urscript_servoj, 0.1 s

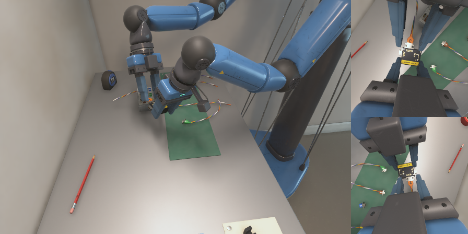R joints -23 57 43 28 -87 -90, 673 150 118, 1 51 -86, 91 36 22, 36. L joints 7 29 92 22 -101 -70, 651 202 93, 34 -33 -88, -91 -36 -22, 44. Torso joints 646. Camera 751 702 491, -20 -74 -64, -96 29 -3
servoj([-0.4021, 0.9930, 0.7498, 0.4895, -1.5150, -1.5740]) # right
rq_move(156) # right
servoj([0.1193, 0.5016, 1.6073, 0.3800, -1.7687, -1.2208]) # left
rq_move(135) # left
set_torso([0.646])

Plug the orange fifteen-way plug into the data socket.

servoj([-0.3940, 0.9844, 0.8282, 0.4897, -1.5803, -1.5481]) # right
servoj([0.1134, 0.5173, 1.5849, 0.3678, -1.7758, -1.2185]) # left
rq_move(162) # left
